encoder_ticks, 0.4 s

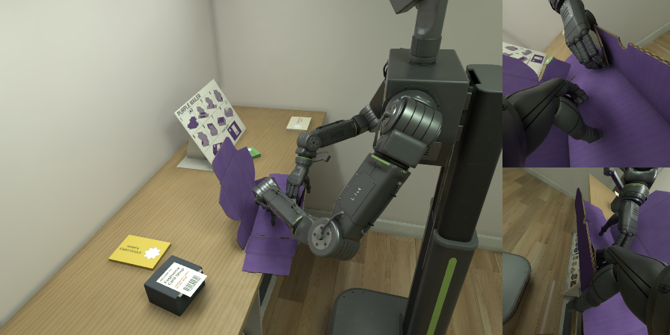R joints 12 37 -44 107 55 -60 -25, 366 -90 819, -14 0 -99, 39 92 -5, 72, tips 12 -2 105, 17 84 103, 3 82 105, -11 81 102, -23 80 90. L joints 24 26 -49 91 57 -58 -39, 438 41 814, 0 0 -100, -25 97 0, 58, tips 12 -4 105, 17 -75 105, 4 -75 104, -10 -76 102, -23 -77 91. Torso joints 814. Base. Camera 145 979 1629, 31 -79 -53, -94 -32 -7
2189,2467,1545,3261,2677,1364,1765,72,12,-2,105,17,84,103,3,82,105,-11,81,102,-23,80,90,2322,2347,1487,3085,2698,1388,1607,58,12,-4,105,17,-75,105,4,-75,104,-10,-76,102,-23,-77,91,814,0,0,2048

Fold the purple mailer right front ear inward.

2161,2483,1574,3273,2638,1399,1815,71,12,-2,105,19,83,104,3,81,106,-11,81,102,-23,82,89,2318,2345,1485,3073,2701,1396,1596,58,12,-5,105,18,-75,105,4,-75,106,-10,-76,102,-23,-78,91,814,0,0,2048
